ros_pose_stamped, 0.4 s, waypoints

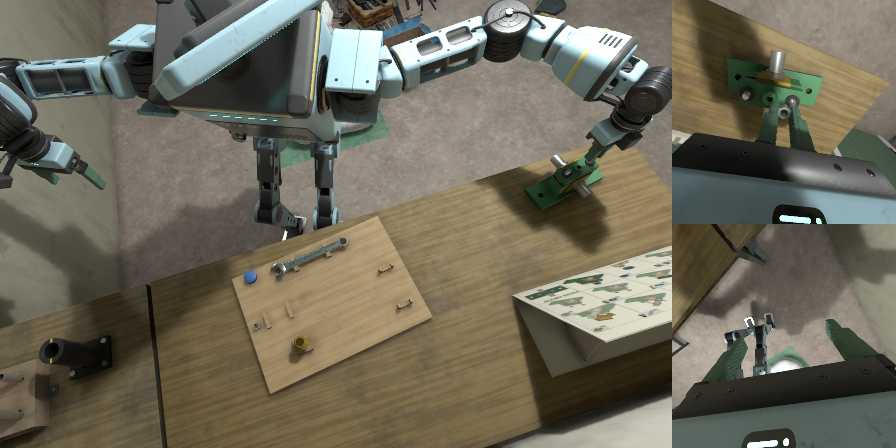R 353 -355 247, 1 0 -100, 0 -100 0, 110. L 77 822 135, 1 -1 -100, -55 83 -1, 16. Base. Camera 705 358 973, -40 -14 -91, -16 98 -8
right_pose: {position: {x: 0.3528, y: -0.3554, z: 0.2474}, orientation: {x: -1.000, y: 0.001, z: -0.003, w: 0.001}}
right_gripper: {position: 0.1100}
left_pose: {position: {x: 0.0768, y: 0.8222, z: 0.1355}, orientation: {x: -0.288, y: 0.958, z: -0.004, w: 0.002}}
left_gripper: {position: 0.0162}
base: {forward: 0.0000, left: 0.0000, turn_left: 0.000}

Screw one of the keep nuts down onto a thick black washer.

right_pose: {position: {x: 0.3530, y: -0.3556, z: 0.2473}, orientation: {x: -1.000, y: 0.001, z: -0.002, w: 0.000}}
left_pose: {position: {x: 0.0698, y: 0.8331, z: 0.1250}, orientation: {x: -0.302, y: 0.953, z: 0.001, w: 0.004}}
left_gripper: {position: 0.0096}
base: {forward: 0.0000, left: 0.0002, turn_left: 0.000}
